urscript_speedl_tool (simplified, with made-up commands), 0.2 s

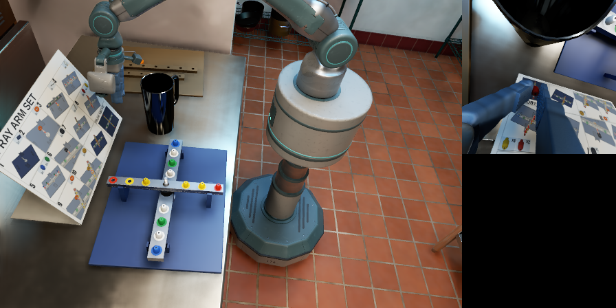R -288 742 826, 0 99 -13, 0 -13 -99, 13. Base. Camera 1777, 7 76 64, 100 -10 0

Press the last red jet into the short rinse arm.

speedl(in_tool([0.028, 0.226, 0.014, 0.02, 0.00, 0.02]), a=5)
rq_move(228)
set_base([0.000, 0.000, 0.00])
